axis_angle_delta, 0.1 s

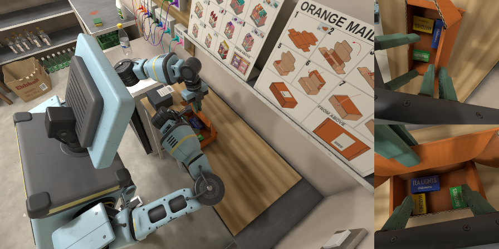R 544 -13 990, 65 1 -76, 6 -100 4, 88. L 597 10 1049, 3 -25 -97, 100 -1 3, 9. Base. Camera 262 -414 1713, 30 47 -83, 83 -55 -1

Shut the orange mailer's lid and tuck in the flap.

right position: 0.8 -0.2 -0.4; rotation: 0.67 0.59 0.45 1.1
left position: 0.0 -0.1 -0.6; rotation: 0.26 0.97 0.01 1.8; gripper: 0.0
base: 0.0 0.0 0.0
